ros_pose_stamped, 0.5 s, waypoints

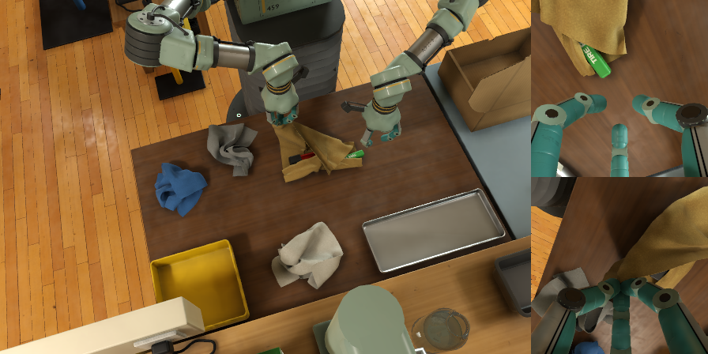R 408 -111 925, 0 0 -100, 100 0 0, 0, tips 0 -7 147, 7 5 148, -3 4 147. L 515 122 884, 0 0 -100, -100 -1 0, 32, tips 0 24 146, 20 -12 147, -21 -12 146. Base. Camera 1037 -252 1953, -42 5 -91, 27 96 -7
right_pose: {position: {x: 0.4083, y: -0.1112, z: 0.9249}, orientation: {x: 0.707, y: 0.708, z: 0.000, w: 0.002}}
right_gripper: {position: 0.0000}
right_thumb: {thumb_x: 0.0000, thumb_y: -0.0070, thumb_z: 0.1475}
right_index: {index_x: 0.0067, index_y: 0.0048, index_z: 0.1481}
right_middle: {middle_x: -0.0034, middle_y: 0.0045, middle_z: 0.1470}
left_pose: {position: {x: 0.5150, y: 0.1222, z: 0.8836}, orientation: {x: -0.710, y: 0.704, z: 0.000, w: 0.002}}
left_gripper: {position: 0.0316}
left_thumb: {thumb_x: 0.0000, thumb_y: 0.0240, thumb_z: 0.1463}
left_index: {index_x: 0.0205, index_y: -0.0122, index_z: 0.1466}
left_middle: {middle_x: -0.0205, middle_y: -0.0117, middle_z: 0.1464}
base: {forward: 0.0000, left: 0.0000, turn_left: 0.000}

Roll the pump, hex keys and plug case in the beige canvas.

right_pose: {position: {x: 0.3735, y: -0.1142, z: 0.8973}, orientation: {x: 0.705, y: 0.709, z: 0.001, w: 0.002}}
right_gripper: {position: 0.0320}
right_thumb: {thumb_x: 0.0000, thumb_y: 0.0181, thumb_z: 0.1315}
right_index: {index_x: -0.0237, index_y: -0.0133, index_z: 0.1229}
right_middle: {middle_x: 0.0234, middle_y: -0.0140, middle_z: 0.1225}
left_pose: {position: {x: 0.4995, y: 0.1282, z: 0.8839}, orientation: {x: -0.706, y: 0.709, z: 0.000, w: 0.002}}
left_thumb: {thumb_x: 0.0000, thumb_y: 0.0254, thumb_z: 0.1463}
left_index: {index_x: 0.0211, index_y: -0.0130, index_z: 0.1466}
left_middle: {middle_x: -0.0205, middle_y: -0.0115, middle_z: 0.1464}
base: {forward: 0.0008, left: 0.0002, turn_left: 0.001}
